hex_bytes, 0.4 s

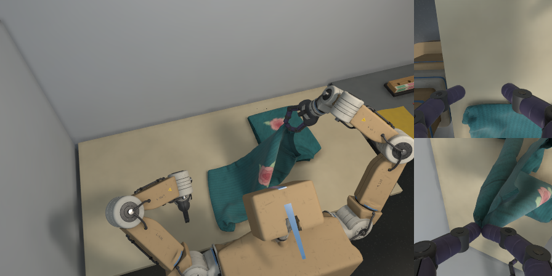R 279 969 797, -46 85 27, 26 42 -87, 0, tips 0 -10 144, 0 6 143. L -121 1228 562, 0 100 0, -28 0 96, 40, tips 0 29 146, 0 -28 146. Base. Camera 1409, -2 80 60, 100 3 0

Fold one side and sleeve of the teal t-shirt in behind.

80E8357E7800800800FFF800800800800800800800800800800800800AEC800800800800800800800800800
